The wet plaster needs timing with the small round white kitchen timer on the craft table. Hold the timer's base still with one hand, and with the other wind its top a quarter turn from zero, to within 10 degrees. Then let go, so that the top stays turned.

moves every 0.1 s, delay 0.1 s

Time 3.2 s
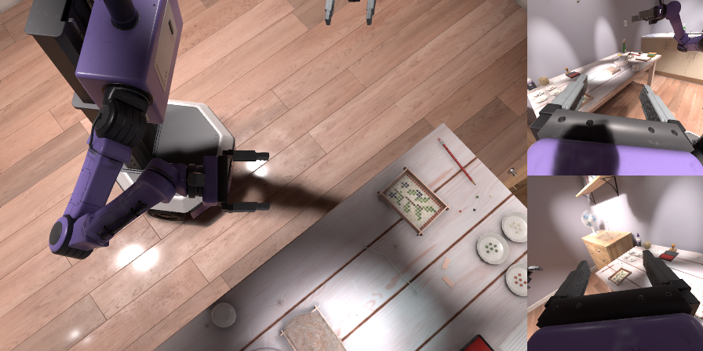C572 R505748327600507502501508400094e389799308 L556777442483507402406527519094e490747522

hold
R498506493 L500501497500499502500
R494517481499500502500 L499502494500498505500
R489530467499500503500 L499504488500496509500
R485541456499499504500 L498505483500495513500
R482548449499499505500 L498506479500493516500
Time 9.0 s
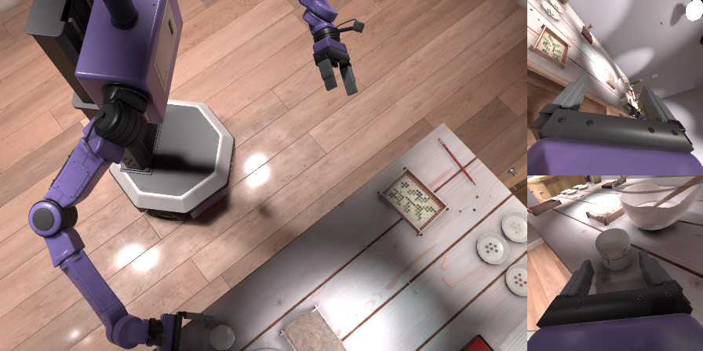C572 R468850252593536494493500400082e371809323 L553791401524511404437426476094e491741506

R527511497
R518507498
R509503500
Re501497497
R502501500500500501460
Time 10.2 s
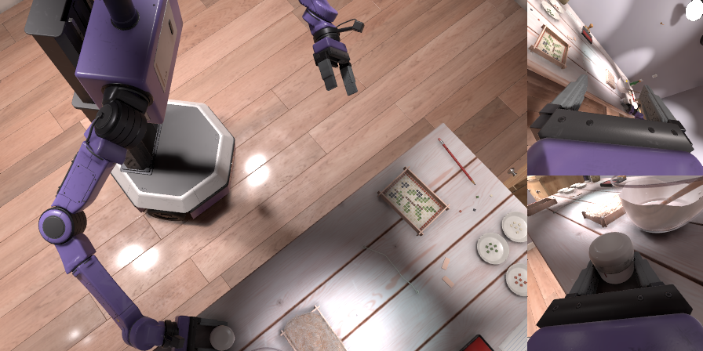C572 R476853251593536493493500400061e377810319 L553791401524511404437426476094e491741507

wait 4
R500486500 L500501494499499505487
R502471502499499500500 L500502488499497510500
R511455510496497500500 L499503481498495516500
R522448522491494501500 L498503477498493520500
R535453535486491501500 L498503475498492522500
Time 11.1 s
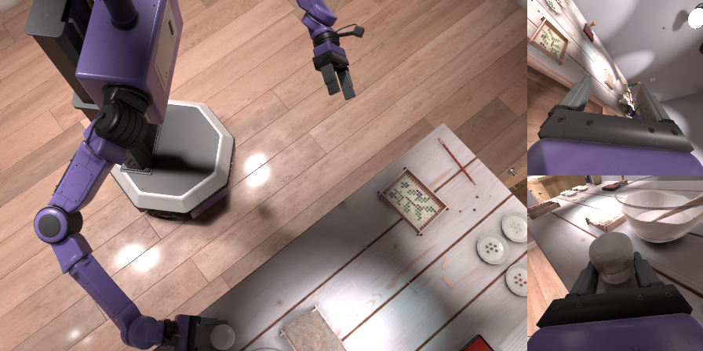C572 R479843253593536494495497400061e374806319 L553792396526513404448418475081e492742504

R545462545482488501500e499483494 L498504473498491523500
R551472551480486501500e506486490 L498505473498491523500
R554477554478485501500e511486487 L498505472498491523500e501499479
R555480555478484501500e516485484 L498504472498492523500e500499478
R555481556477484501500e521483482 L498504473498492523500e500500478
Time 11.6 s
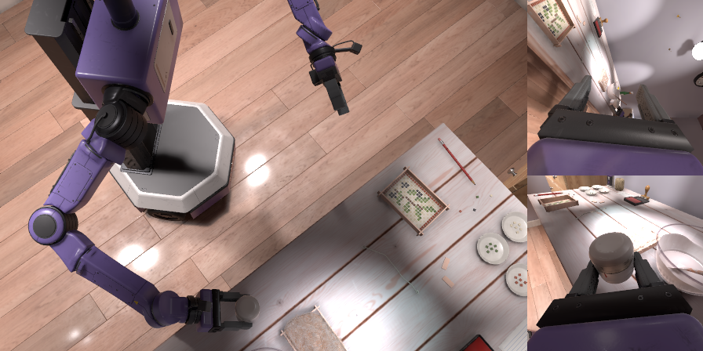C572 R495832269593537500510474404061e375801316 L552794387531519407475407473081e493742499

R555481556478484501500e525479479 L498504473498491523500e501502479
R555481556478485501500e530476478 L497504473498491523500e501503480
R555481556478485501500e535474477 L497504472498491523500e502504480
R554481556478485501500e540473478 L497504472498492523500e502506480
R554481556478484501500 L497504472498492523500e504509481
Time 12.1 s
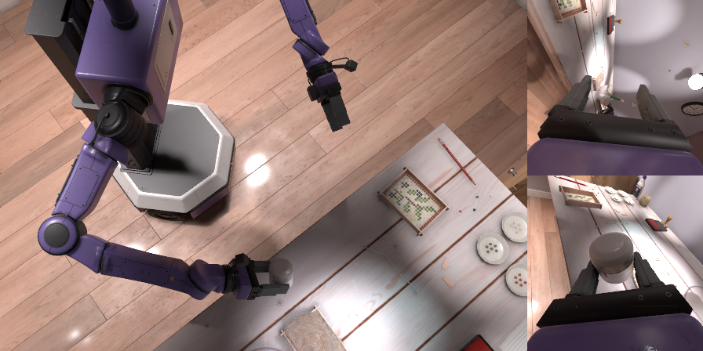C572 R517825289591541507529448420061e385793309 L551795376535527410507404474081e493743491

R555481556478484501500 L498505472498492523500e505513481
R555481556478484501500 L498506471498491523500e507517482
R555481556477485501500 L499507468498491523500
R554481555477485501500 L500509464498491523500
R554481554478485500500 L502511460498492522500e509537471
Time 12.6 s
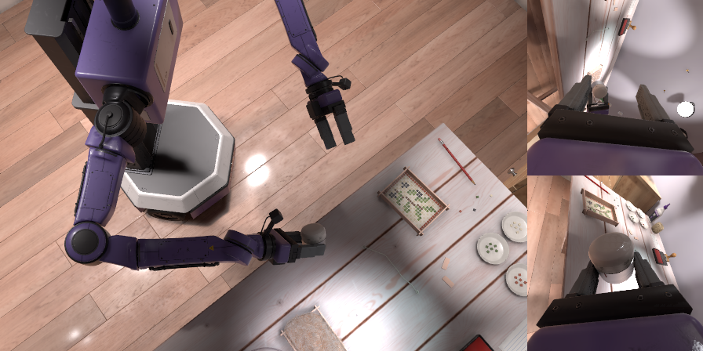C572 R538819310588546513545429446061e404784301 L550797364535536413539410479081e495748483

R552482552479486501500 L506513459499494517500
R549483548480487500500 L509515460499496511500
R541485541483489501500 L510513467499498506500
R531488532486491500500 L509511476
R519492519 L506506486
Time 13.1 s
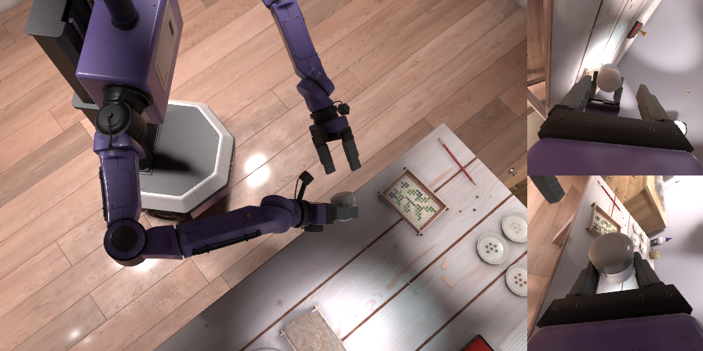C572 R557813329585551516553419475061e427779301 L553803349533541415557419483081e498764472

hold
R503497504
hold
hold
hold
L504505490
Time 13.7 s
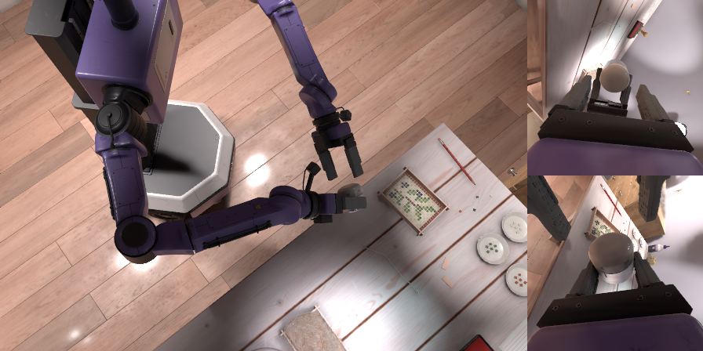C572 R560811332584551516554418482061e433777302 L554804347533541415557419484081e497769468

L508509480
L509512474
L509512476
L506509485
hold
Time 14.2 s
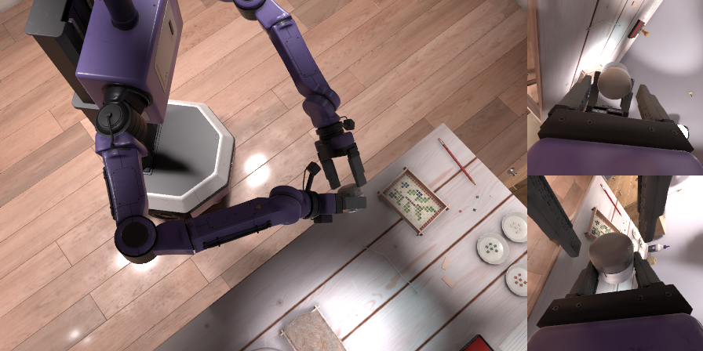C572 R560811332584552516554418481061e433777302 L556806340533541415557419483081e494777459

hold
L501500500500499500460
L501500500500499500460
L500500499500499500460
L500500500500500500490
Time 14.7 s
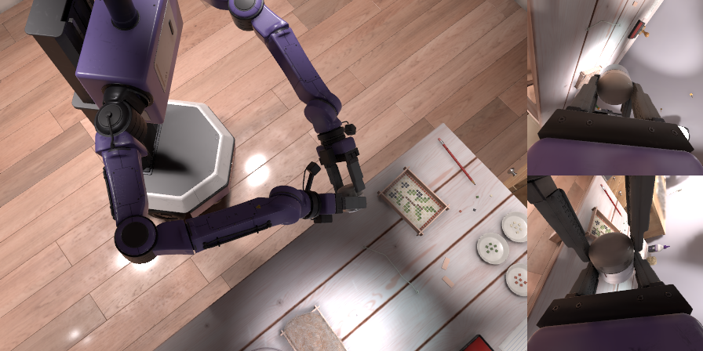C572 R560811332584552516554418482061e433777302 L557808339533541415557419484060e492780455

L500500500501501498490
L500500500504505490490
L500500500508510479500
L500500500514517464500
L499500500520523451500
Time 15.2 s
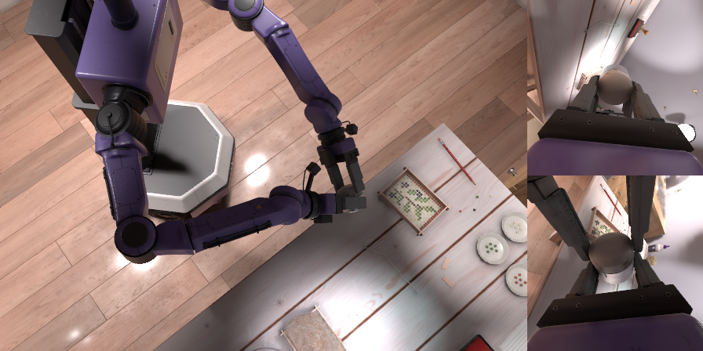C572 R560811332584551516554418482061e433777302 L557808338533541415546414477060e492781455

L499500500523527443500
L499500500525529439500
R500498500 L500500500525530438500
L500500500525530439500
L500501501522526447500
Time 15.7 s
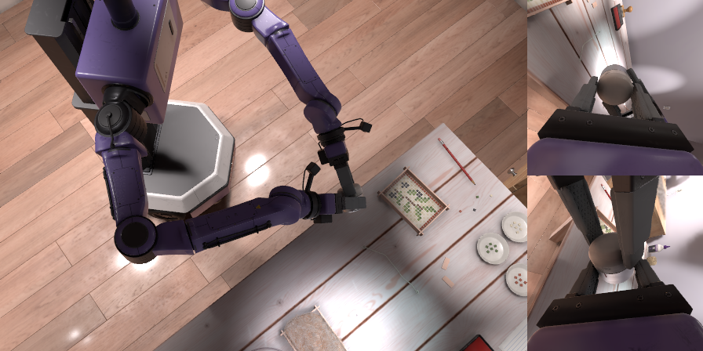C572 R560812332584552516554418482061e433777302 L557807338534541415474417450060e492781455

L500501501518521456500
L500501501512514471500
hold
hold
L500502501
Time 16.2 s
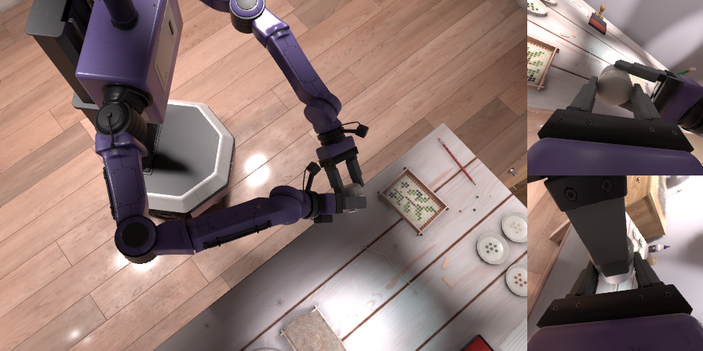C572 R560812332584552516554418482061e433777302 L557807338534540415425457450060e492782455

hold
hold
L500502501500499501520
hold
hold
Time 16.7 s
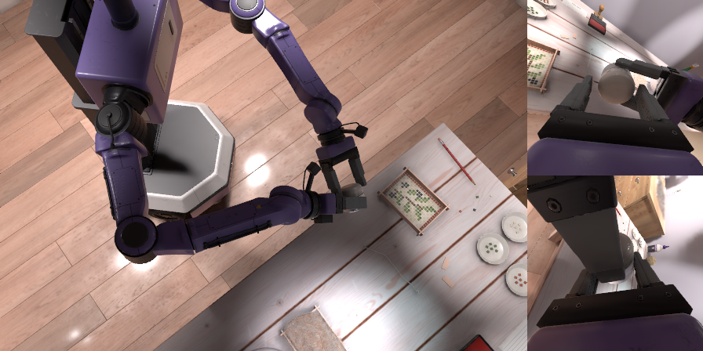C572 R561811332584551516554418482061e433777302 L557808338534541415424459450080e492783455

hold
L497494508
L491487521
R494501496502501500500 L486481537e526458558
R483504485506504500500 L480477549
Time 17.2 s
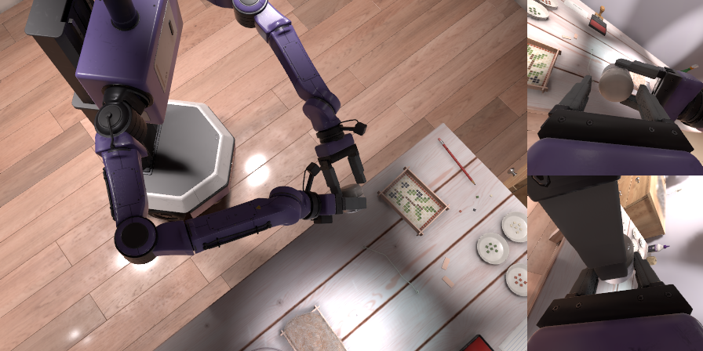C572 R560811332584551516554418481061e433777302 L556805342534540415424459450080e496778463

R470508472512508499500 L478478553
R458512460517511499500 L479480548
R452515453520513498500 L483485536501501501500
R449516450521514499500 L489491522
R448517450521514499500
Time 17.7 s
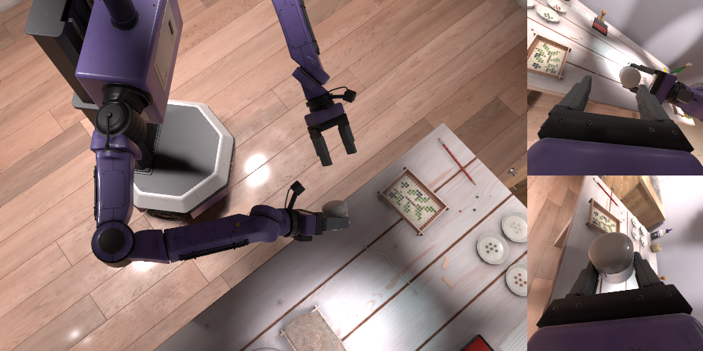C572 R546816318587547515548423458061e415782300 L549798359534541415424459450080e500760482

R448517450521514499500 L497499504
R447517449521514499500
R447516449522515498500
R447517448522515498500e450516516
R447516449522515498500
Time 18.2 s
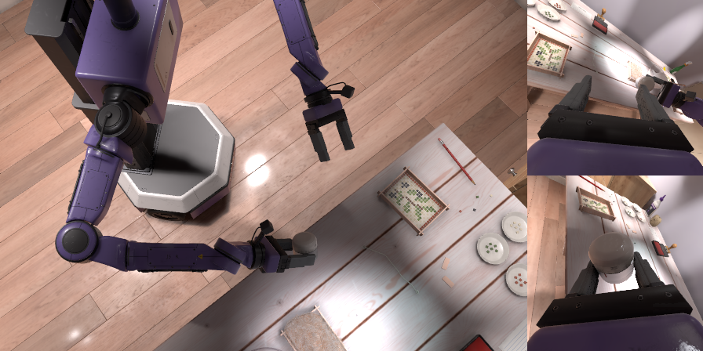C572 R528822301590543511538436433061e398787303 L549798360534541415424459450080e500759483

R448517448521514499500
R447517449521514499500
R448517449521514498500
R447517449522514498500
R447517449522514498500e477519519
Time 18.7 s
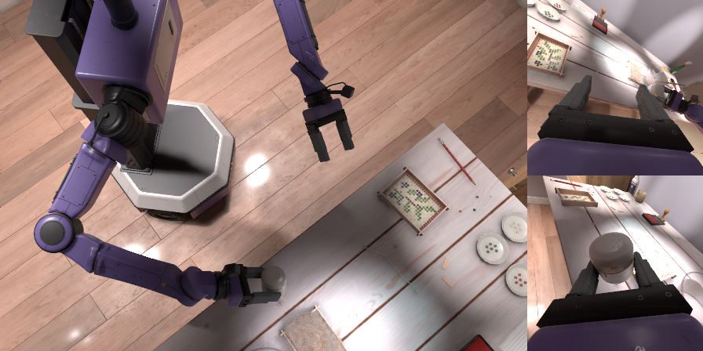C572 R506829279592538504520461410061e380797312 L549798360533541415424459450080e500759483

R447517449522515499500
R447518449521515499500
R447518449521515499500
R450522451520514498500
R456530457517512498500
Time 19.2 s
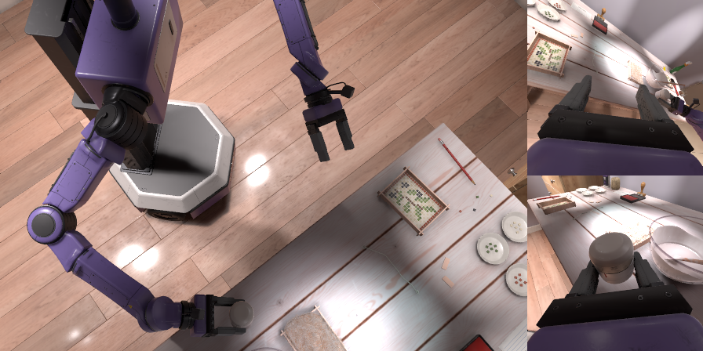C572 R486836260593536497502488401061e374802318 L549798360534541415424459450080e500760483

R466537467513509499500
R478541479509506500500e507515502
R488539489e508512500
R495532496502502500500
R498523499
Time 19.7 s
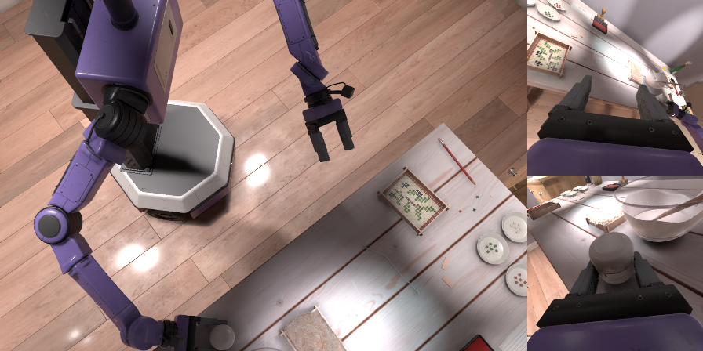C572 R477850251593536494493500400061e376808319 L549798360534541415424459450080e500759483

hold
R500506501
hold
hold
hold
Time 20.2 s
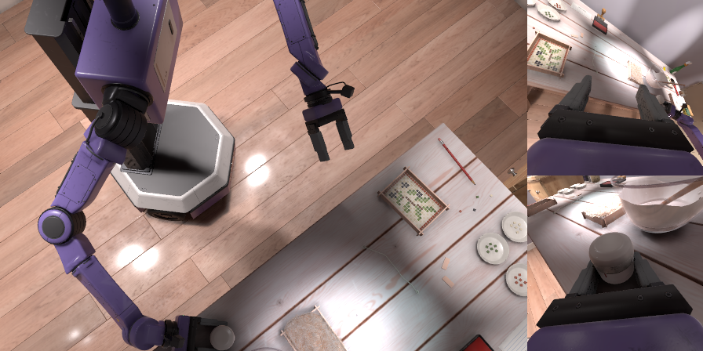C572 R476853251593535493493500400061e377810319 L549798360534541415424459450080e500759483

R500501501500500501521
hold
R500501500
hold
R499500500
R488495500
R474487501
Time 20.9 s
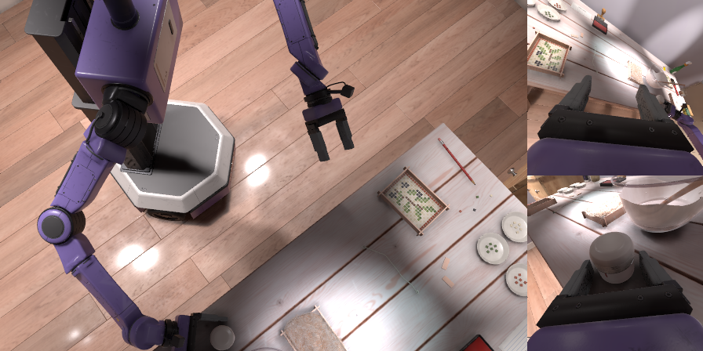C572 R476853251593536493492500400082e377809319 L548798360534541415424459450080e500759483

R461475502500500504500
R455465503501499509500
R458459503501499515500
R465458503502499519500e478440502
R474462502501499520500
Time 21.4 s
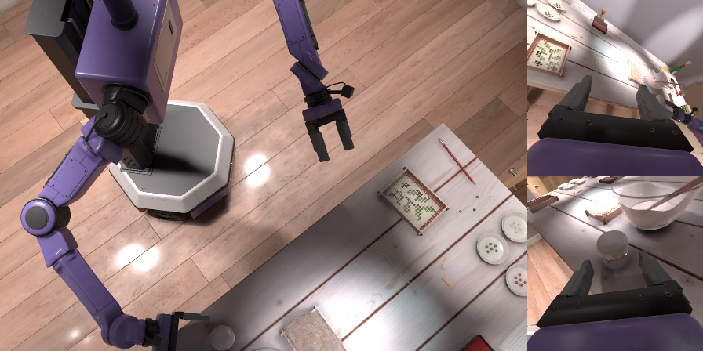C572 R462843251589545493492500400082e366797323 L548798360534541415424459450080e500759483

R481467503501499518500
R489477502501500513500
hold
hold
hold
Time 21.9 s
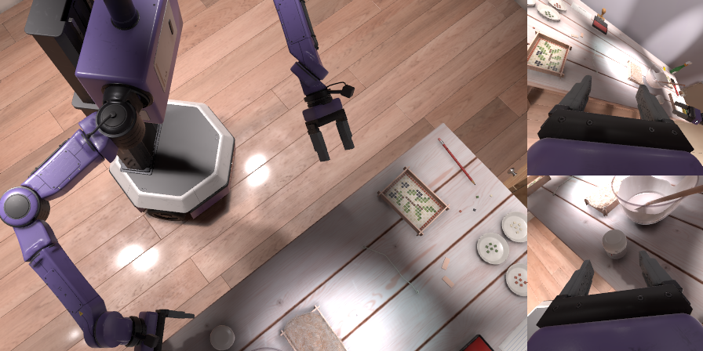C572 R456833252579561494493500400082e364784322 L549798360534541415424459450080e500759483

hold
hold
hold
hold
hold
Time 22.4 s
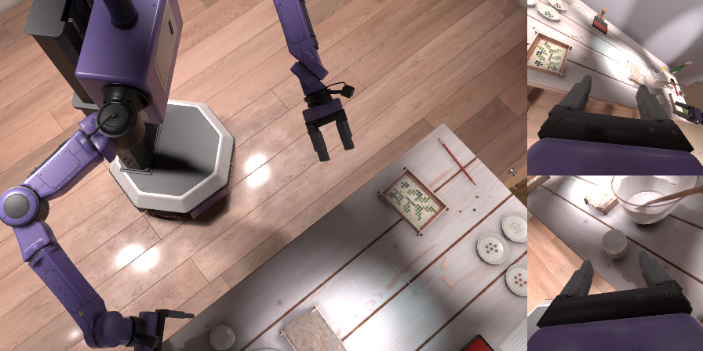C572 R456833252579561494493500400082e364784322 L549798360534541415424459450080e500759483

hold
hold
hold
